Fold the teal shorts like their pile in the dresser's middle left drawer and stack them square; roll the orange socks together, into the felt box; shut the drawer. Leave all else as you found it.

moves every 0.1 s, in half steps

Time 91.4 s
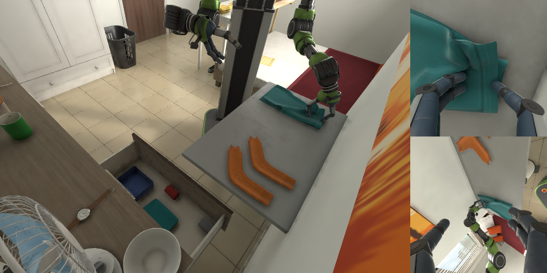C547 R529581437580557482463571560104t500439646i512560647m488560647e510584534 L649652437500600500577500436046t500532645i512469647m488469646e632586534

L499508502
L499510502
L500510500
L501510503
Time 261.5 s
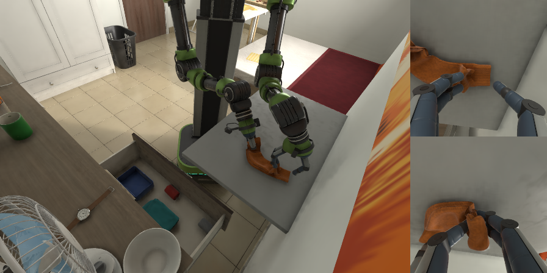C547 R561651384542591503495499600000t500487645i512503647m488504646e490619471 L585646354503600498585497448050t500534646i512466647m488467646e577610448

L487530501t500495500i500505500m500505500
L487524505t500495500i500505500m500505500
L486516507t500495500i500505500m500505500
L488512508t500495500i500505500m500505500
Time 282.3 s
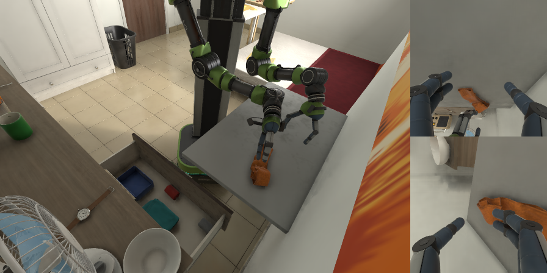C547 R563637358482568429518573566057t500462646i512536647m488536647e510610465 L607645397462586467565500424091t500555645i512446647m488447647e581625503

R501492494533514488500 L482494496499502502500t500495500i500504500m500505500
R498494495533514488500 L482494496t500495500i500504500m500505500
R498492495533514488500 L480494496t500495500i500504500m500505500
R497492492533514488500 L481494494t500495500i500505500m500505500
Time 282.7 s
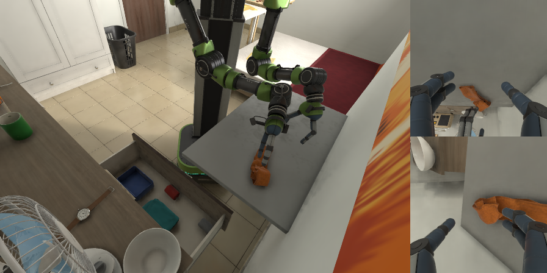C547 R563637357481581445528558576084t500449646i512550647m488550647e514606459 L604645396461586467564500423081t500549645i512450647m488452647e581625503

R499494493533514488500 L481494494499502502500t500495500m500505500
R499494493533514488500 L481496494t500495500i500505500m500505500
R497498492529510489500 L472498490499504502500t500495500i500505500m500505500
R493502491526506490500 L461500483497504503500t500495500i500505500m500505500
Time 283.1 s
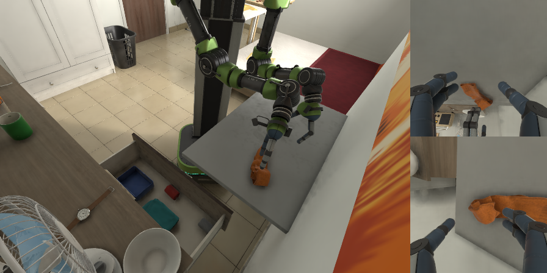C547 R563637356483591462537542583084t500448646i512550647m488550647e518600453 L601644395460586468563500423069t500543645i512455647m488458647e581625502

R493508491524502491500 L452500479497504503500t500495500i500505500m500505500
R491508490522502490500 L449502478497504503500t500495500i500505500m500505500
R493508491522500490500 L447502477497506503500t500495500i500505500m500505500
R493508491520500489500 L447502477496506505500t500495500i500505500m500505500
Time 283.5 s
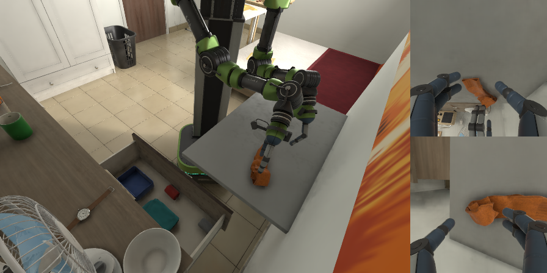C547 R562638354487595473540530587084t500448646i512550647m488550647e518596448 L594645392458585467562500421059t500538645i512460647m488462647e582625502

R491510490520500489500 L447502477t500495500i500505500m500505500
R493508491520500489500 L449504478498504506500t500495500i500505500m500505500
R491510490522500490500 L449504478498504506500t500495500i500505500m500505500
R492510492520500489500 L449504478496506505500t500495500i500505500m500505500
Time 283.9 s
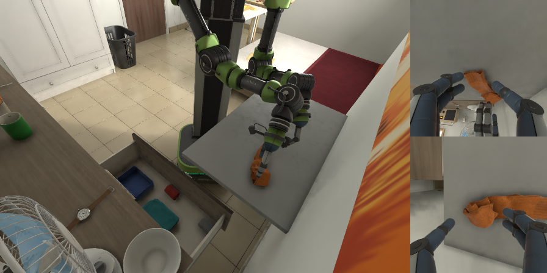C547 R562640353492598484541518589084t500448646i512550647m488550647e517593443 L586645387455583467559500420048t500532646i512466647m488468647e582625500

R493516495515500491500 L458506482t500495500i500505500m500505500
R494522498 L467510486t500495500i500505500m500505500
R497526501505500498500 L475512491t500495500i500505500m500505500
R497530501503500499500 L479514493t500495500i500506500m500505500
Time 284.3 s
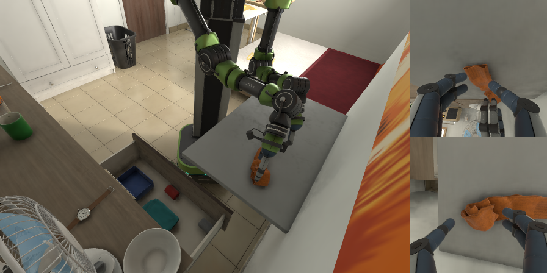C547 R561644352496600492542509591084t500448646i512550647m488550647e517590440 L579647384453582467557500418035t500526646i512472647m488474647e583625499

R497532501 L481514494t500495500i500506500m500505500
R497532501501500498500 L479514493t500495500i500506500m500505500
R497532501 L479514493t500495500i500506500m500505500
R497528501501500498500 L481514494t500495500i500506500m500505500
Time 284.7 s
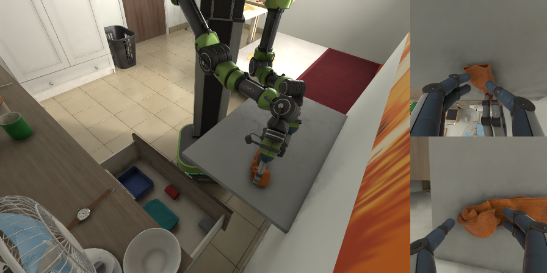C547 R561649351497600493542507591084t500448646i512550647m488550647e517590440 L576650383453582467557500418023t500520646i512479647m488480647e583625499

R497520503 L485510495t500495500i500506500m500505500
Lt500495500i500506500m500505500
Lt500495500i500506500m500505500
Lt500496500i500506500m500505500
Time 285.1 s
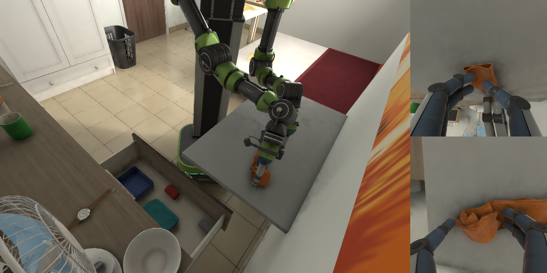C547 R561652352497600494542507591084t500448646i512550647m488550647e517590440 L575651382453582467557500418011t500514646i512486647m488486647e583625499

R499500502 Lt500497499i500503499m500503499
Lt500493497i500506498m500506498
Lt500498499i500502499m500502499
Ri500501499 Lt500496499i500504499m500503499
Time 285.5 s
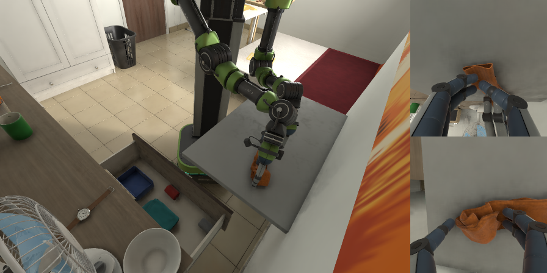C547 R561652351497600494542507591084t500448646i512550647m488550647e517589439 L575651382453582467557500418000t500508644i512491646m488491646e583625499

Lt500495498i500505498m500504498
L498500504t500496499i500504499m500504499
Rm500501500 L499502502t500505502i500497501m500498501
L499504502t500506503i500496502m500497502
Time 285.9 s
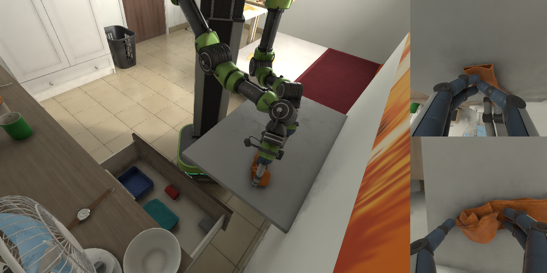C547 R561652351497600494542507591085t500448646i512551646m488550647e517589439 L575651382453582467557500418000t500508644i512493645m488492645e583625499

L499504502
hold
L499504502
L497504501
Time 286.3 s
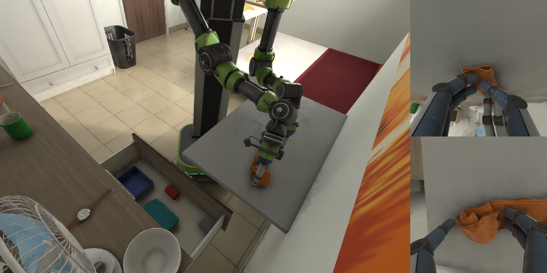C547 R561652351497600494542507591085t500448646i512551646m488550647e517589439 L575652382453582467557500418003t500511646i512491646m488491646e583625499

L497504501
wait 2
Ri500487501m500487500 L499502502
Rm500486501
Ri500486500m500486500 Li500499501
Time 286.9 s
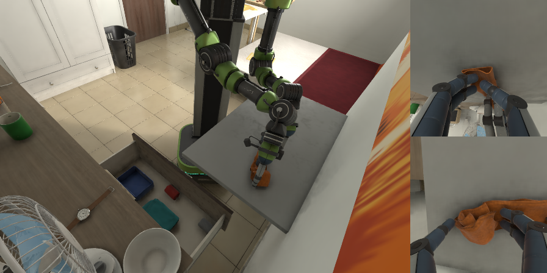C547 R561652352497600494542507591077t500448646i512543647m488542647e517589439 L575653382453582467557500418003t500511646i512491646m488491646e583625499

Ri500487500m500487500
Ri500488500m500487500 Li500498501
Ri500489500m500488500
Ri500489500m500489500
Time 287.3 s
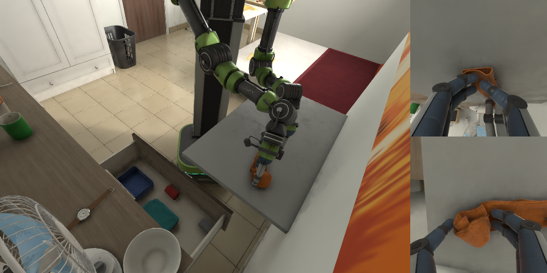C547 R561652352497600494542507591063t500448646i512529647m488528647e517589439 L575653382453582467558500418003t500511646i512491646m488491646e583625499

Ri500489499m500488499
Ri500489499m500488498
Ri500489499m500488498 Li500498501
Ri500489498m500489498
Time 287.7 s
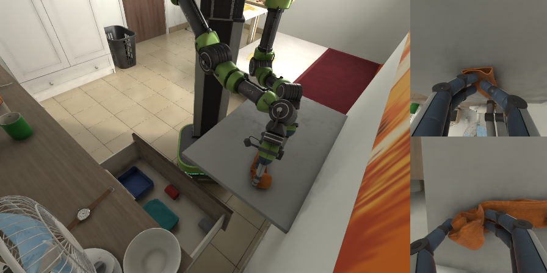C547 R561652352497600494542507591050t500448646i512517646m488515646e517589439 L575653382453582467558500418003t500511646i512491646m488491646e583625499

Ri500489498m500489498
Ri500489497m500491497
hold
Li500497501
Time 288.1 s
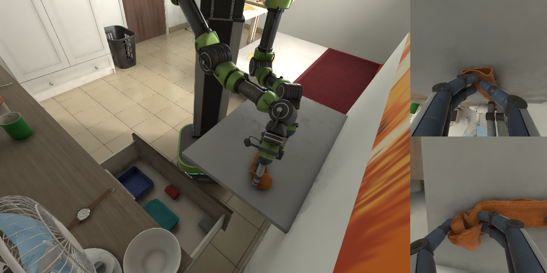C547 R561652352497600494542507591039t500448646i512505644m488504643e517589439 L575653382453582467558500418003t500511646i512490646m488491646e583625499

Rm500498500
hold
L499496502
L502490505
L506480507
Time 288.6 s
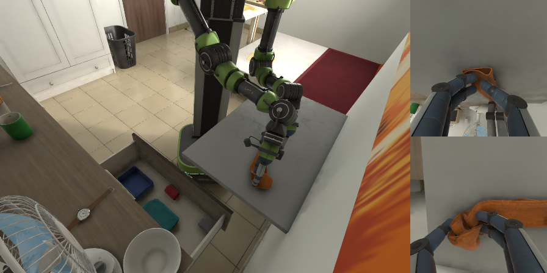C547 R561652351497600494542507591037t500448646i512503643m488503643e517589439 L575652382453582467557500418004t500511646i512489647m488491646e583625499

L508472508
L513468510i500501500
L534472521501498498500
L554480530503496497500
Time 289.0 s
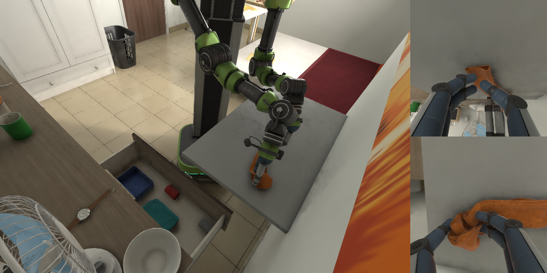C547 R561652351497600494542507591037t500448646i512503643m488503643e517589439 L579648384454582467558500419004t500511646i512489647m488491646e583625499

L551490529503496497500i500501500
hold
L511498509501498498500
hold
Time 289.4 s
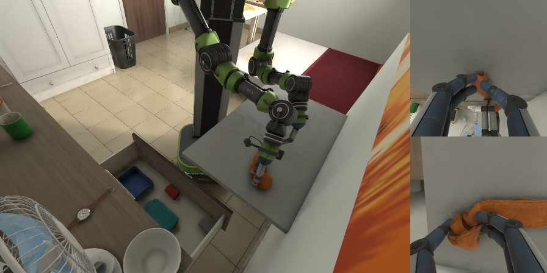C547 R561652352497600494542507591037t500448646i512503643m488503643e517589439 L584647387455583467559500420003t500511646i512489647m488491646e582625501

hold
hold
L528496516501498498500t500508500i500493500m500491501
L557494529504496495500t500517500i500484500m500483501
L582492542505492493500t500522500i500477500m500476500
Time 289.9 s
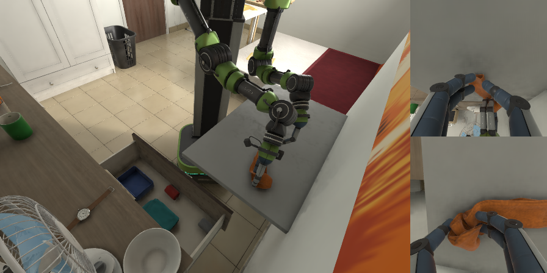C547 R561652351497600494542507591037t500448646i512503643m488503643e517589439 L588647389456584467560500420017t500518646i512484647m488484647e582625502

L591490546505492493500t500526500i500475500m500474500
L592490549503492493500t500528500i500473500m500473500
L589490545505492493500t500527499i500473499m500473499
L562492533t500518499
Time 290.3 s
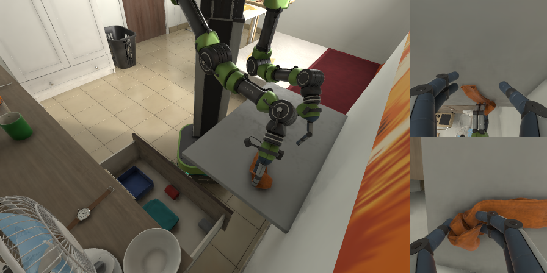C547 R561652352497600494542507591037t500448646i512503643m488503643e517589439 L603645396460586467564500423080t500550646i512453648m488452647e581625503

L535496520
Lm500496500
hold
hold
hold
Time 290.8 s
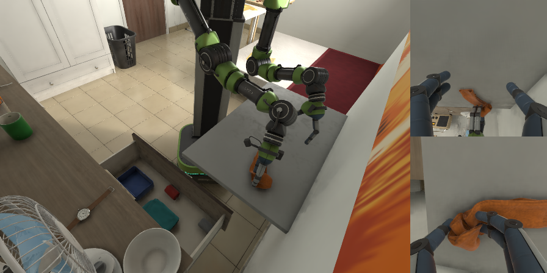C547 R561652351497600494542507591037t500448646i512503643m488503643e517589439 L607645398462587468565501424100t500559645i512442646m488442647e581625503

R498492506 L509494510497496501500
R499486508 L519492517495492502500
R500486509 L521492518
L512494512497494501500
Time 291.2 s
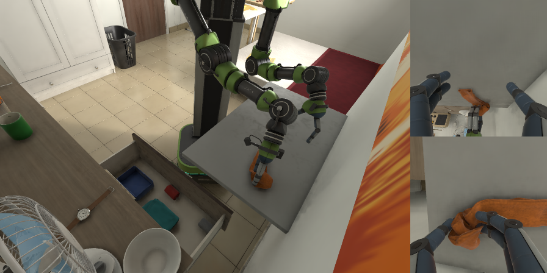C547 R561651352497600494542507591037t500448646i512503643m488503643e517590440 L609645400462586466567500425100t500559645i512442646m488442647e580624504

hold
hold
hold
R497498503
hold
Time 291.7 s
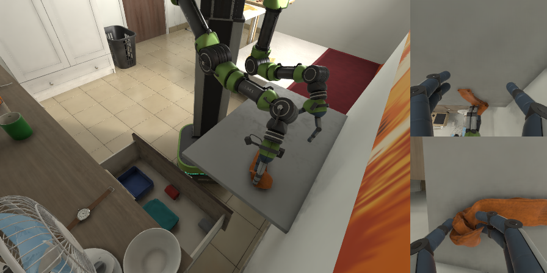C547 R561651352497600494542507591037t500448646i512503643m488503643e517590440 L610644400462586465568500427100t500559645i512442646m488442647e579624505

hold
hold
R498486499t500514500i500511502m500511502 L510494511497496501500
R496472498t500509500i500535504m500536504 L522492519497492503500
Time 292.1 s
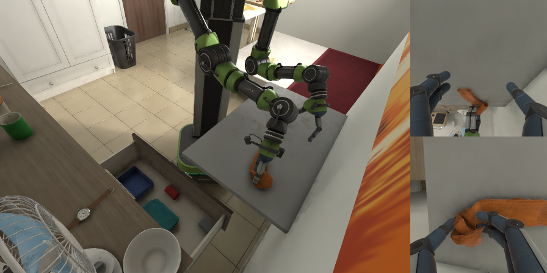C547 R561650352497600494542507591036t500455646i512508644m488507644e517590440 L611644401462585464569500427100t500559645i512442646m488442647e579624505

R497460497t500499500i500543504m500543504 L533488525494488504500
R494456498t500484500i500538503m500538503 L536488529494486504500
R497456497497500501500i500529499m500529499 L537488529494486504500
R498454495494500504500 L537488529494486504500
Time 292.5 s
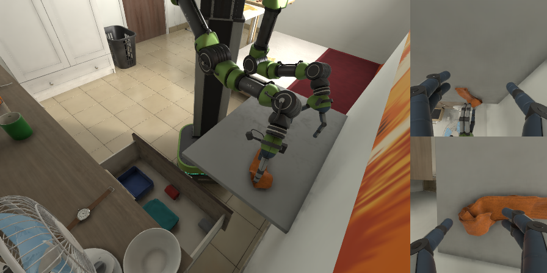C547 R561643351497600493542508591092t500443646i512552648m488552648e517590440 L617642405463583458574499433100t500559645i512442646m488442647e577624507

R500452496491500505500m500509498 L537488529494486504500
R500454496489500506500 L534488528494488504500
R499466497 L524490521495490502500
hold
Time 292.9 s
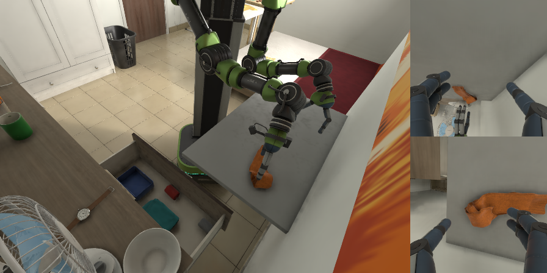C547 R561637350494599488541513590100t500441646i512558646m488558647e518590441 L622641409464581453578498438100t500559645i512442646m488442647e575624508

L504496506
L501498503500500500500
hold
R498498504
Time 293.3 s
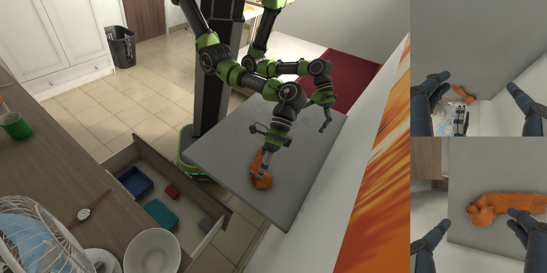C547 R561636350494599488541514590100t500441646i512558646m488558647e518590441 L623641409464581453578498438100t500559645i512442646m488442647e575624508

hold
R502502496503494499500t500507500i500491500m500492500
R505510485511482496500t500511500i500488500m500488500
R508518471516472494500t500511500i500488500m500488500
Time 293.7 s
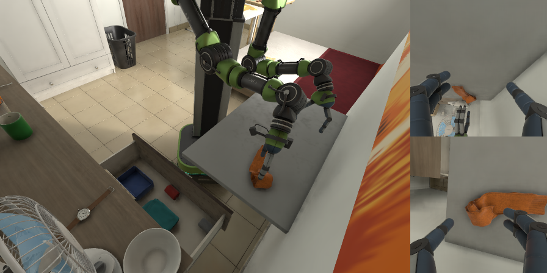C547 R562637349495599490537511592084t500449646i512549646m488550647e518589440 L623641409464581453578499438100t500559645i512442646m488442647e575624508

R511524465518466493500t500511500i500488500m500488500 L497498501
R510528467517468492500t500511500i500489500m500489500
R508536477513474495500t500503500i500497500m500497500
R503544488509482495500t500511498i500491499m500491499
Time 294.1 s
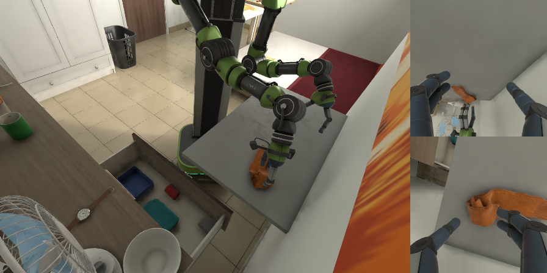C547 R564643344499600499521501598064t500458646i512540646m488540647e518582433 L623641409464581453578499438100t500559645i512442646m488442647e575624508

R499548497t500502500i500499500m500499500
R497542501t500510498i500492499m500492499
Rt500499501i500501501m500500501
R499510502
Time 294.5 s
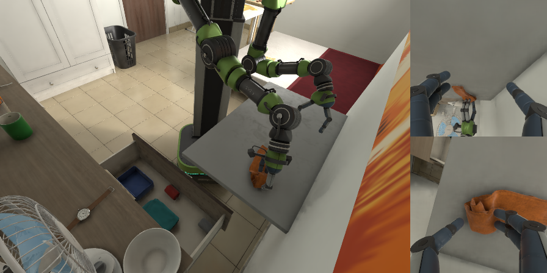C547 R564649344500600501518499598054t500465645i512535646m488535646e518579431 L623640409464581453578499438100t500559645i512442646m488442647e575624508

hold
Ri500501500m500501500
hold
Rt500504500i500496500m500495500
R497500503t500512500i500488500m500488500
R497502503t500513500i500488500m500488500
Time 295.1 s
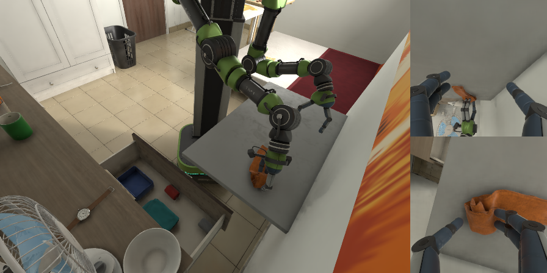C547 R564649344500600501518499598050t500466646i512533647m488533647e518578431 L623641409464581453578499438100t500559645i512442646m488442647e575624508

Rt500513500i500487500m500487500
R497502501t500513500i500487500m500487500
Rt500506500i500488500m500488500
Rt500507499i500494499m500494499
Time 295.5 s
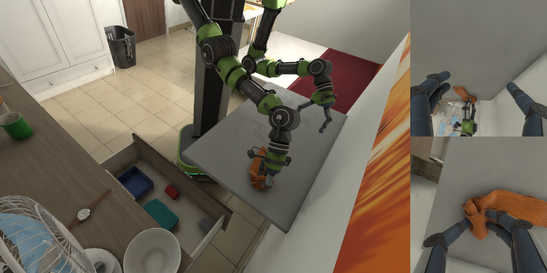C547 R564650343500600501518499598022t500480646i512520647m488519647e518578431 L623640409464581453578499438100t500559645i512442646m488442647e575624508

Rt500503499
Rt500507498i500497499m500496499
Rt500509497i500494498m500494498
Rt500511496i500492497m500492497
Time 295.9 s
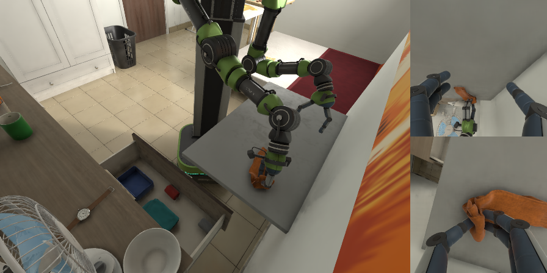C547 R564650343500600501518499598009t500487644i512514646m488513646e518578431 L623640409464581453578499438100t500559645i512442646m488442647e575624508

Ri500493498m500493498
Rt500505498m500495499
Rt500503499i500497499m500497499
R498496504497500501500i500498499m500497499
R498492506486500503500t500502500i500499500m500498500
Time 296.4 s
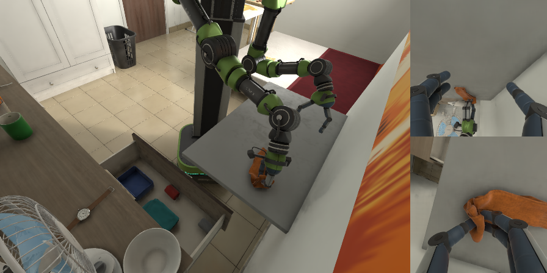C547 R564650343500600500518500598004t500490644i512511645m488511646e518578431 L623641409464581453578499438100t500559645i512442646m488442647e575624508

R499488508473500506500t500501500m500499500
R497484512465500506500t500501500i500499500
R497480512459502508500i500499500m500499500
R497484512457502508500t500500501
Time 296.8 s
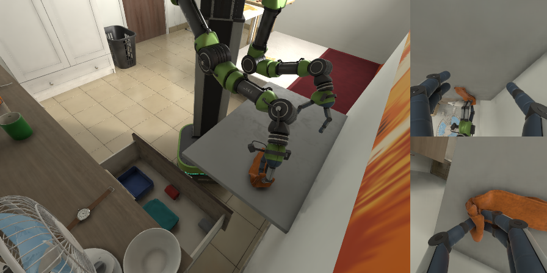C547 R564648344496598481518519596006t500489645i512512646m488512646e516590439 L623640409464581453578499438100t500559645i512442646m488442647e575624508

R499488513457500508500i500500501m500499500
R499492513459500508500m500499500
R500494511459500508500
R500494511459500508500i500499500
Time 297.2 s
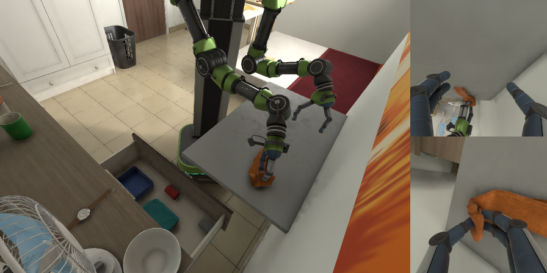C547 R564646345492591459517541589007t500488646i512513647m488512647e515599448 L623641409464581453578499438100t500559645i512442646m488442647e575624508

R500494511459500508500
R500494511459500508500
R500496511459500508500
R500496511459500508500
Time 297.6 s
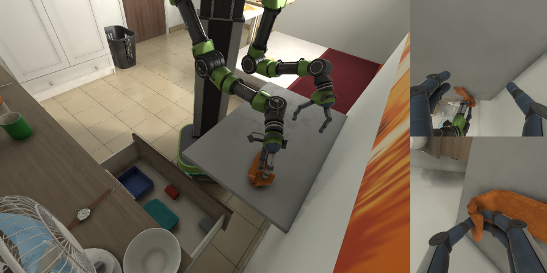C547 R564646346488579440515561578007t500488646i512512647m488512647e513604455 L623640409464581453578499438100t500559645i512442646m488442647e575624508

R500498511459500508500
R500498511459500508500
R500500509460500507500
R500500509460500507500
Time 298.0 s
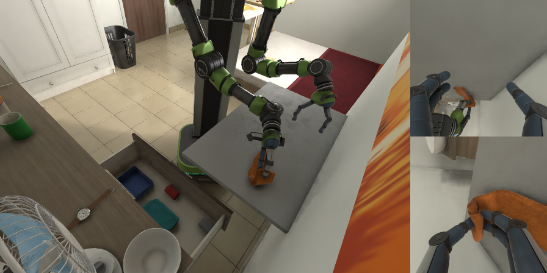C547 R564645347485564424512577562007t500488646i512512647m488512647e513606459 L623640409464581453578499438100t500559645i512442646m488442647e575624508

R500500509459500508500
R500500509459500508500
R500498509461498509500
R501498507472498505500
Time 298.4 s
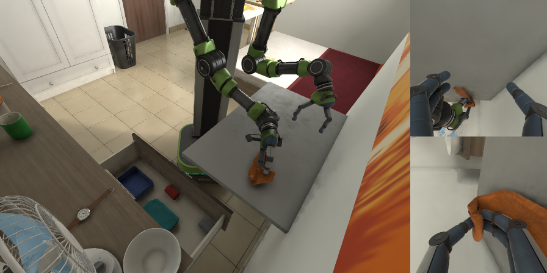C547 R564645348483545412508589544007t500488646i512512647m488512647e515605459 L623641409464581453578499438100t500559645i512442646m488442647e575624508

hold
R498498504493500501500
hold
hold
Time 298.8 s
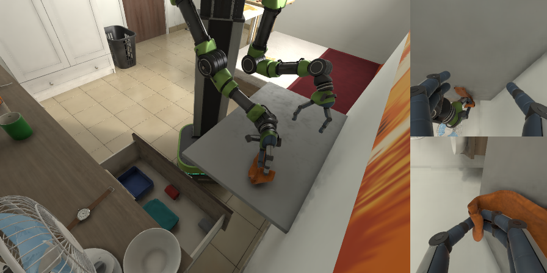C547 R564645348483540410507592540007t500488646i512512647m488512647e516604458 L623640409464581453578499438100t500559645i512442646m488442647e575624508

hold
R500498515500502500500
R504498530501504498500
R506498542
R507498544501504498500
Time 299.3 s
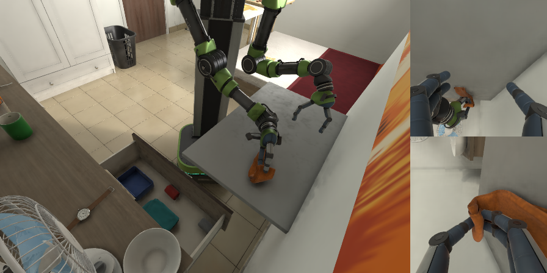C547 R565645351482541410508591540007t500488646i512512647m488512647e516605460 L623641409464581453578499438100t500559645i512442646m488442647e575624508

R505498535500504500500
hold
hold
hold
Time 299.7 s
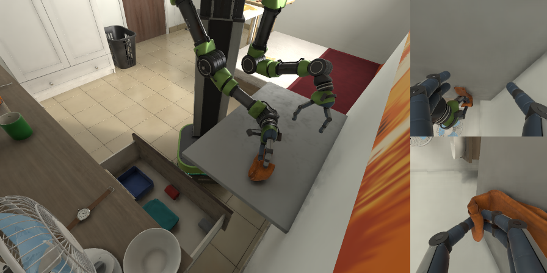C547 R566645355480541411509591540007t500488646i512512647m488512647e516606463 L623640409464581453578499438100t500559645i512442646m488442647e575624508

hold
R499504506507502499500
R500510511515504496500
R499510513527504494500
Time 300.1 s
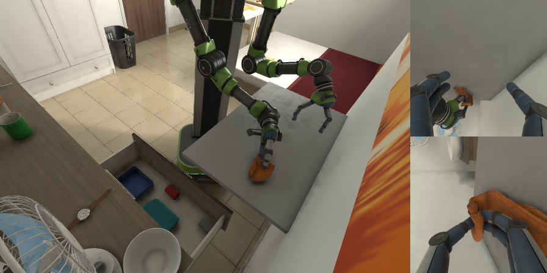C547 R566646356480545413510589544007t500488646i512512647m488512647e516606463 L623640409464581453578499438100t500559645i512442646m488442647e575624508

R500508511533504490500
R499504508537504490500
R499502506540504489500
R499502506540504489500
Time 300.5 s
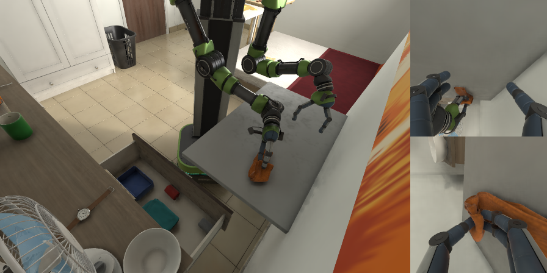C547 R566648357480563425516578561007t500488646i512512647m488512647e514608464 L623640409464581453578499438100t500559645i512442646m488442647e575624508

R501502507540504489500
R499502506540504489500
R500500504538502488500
R498498504536502487500
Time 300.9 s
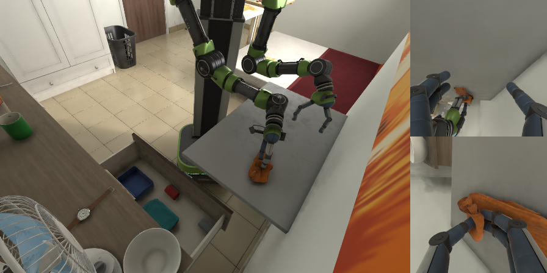C547 R566649358483579441522562576007t500488646i512512647m488512647e514607462 L623641409464581453578499438100t500559645i512442646m488442647e575624508

R499498502536502487500
R499498502535502489500
R499498502535504489500
R499498502535504489500
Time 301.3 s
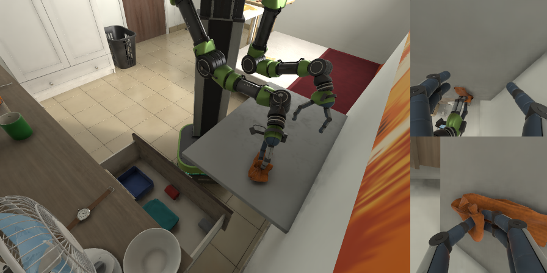C547 R566649359487590458526544586007t500488646i512512647m488512647e515604458 L623640409464581453578499438100t500559645i512442646m488442647e575624508

R499500502535502489500
R497500501526502491500
hold
R497498503
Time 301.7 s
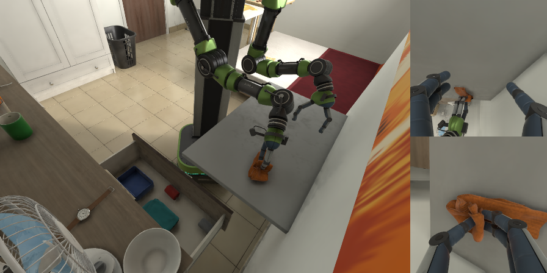C547 R566650359491595470529531591007t500488646i512512647m488512647e516601454 L623641409464581453578499438100t500559645i512442646m488442647e575624508

hold
hold
hold
R499494502489500504500
R499490502477500507500
